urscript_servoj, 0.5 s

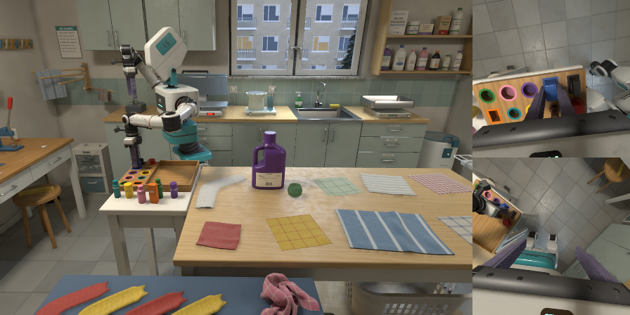R joints 150 27 -100 100 -35 99 -107, 293 -84 386, 0 0 -100, 0 -100 0, 128. L joints 90 58 -94 123 -93 86 35, 376 230 55, 0 0 -100, -51 -86 0, 28. Torso joints 373. Base. Camera 620 1790 681, -46 -81 -37, -87 49 0
servoj([2.6106, 0.4642, -1.7413, 1.7483, -0.6079, 1.7248, -1.8625]) # right
rq_move(0) # right
servoj([1.5636, 1.0086, -1.6488, 2.1439, -1.6191, 1.5050, 0.6068]) # left
rq_move(200) # left
set_torso([0.373])
set_base([0.000, 0.000, 0.0000])

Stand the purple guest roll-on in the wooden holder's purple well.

servoj([1.5724, 1.0095, -1.6412, 2.1453, -1.6069, 1.5152, 0.6066]) # left
rq_move(170) # left
set_base([0.000, 0.000, -0.0001])
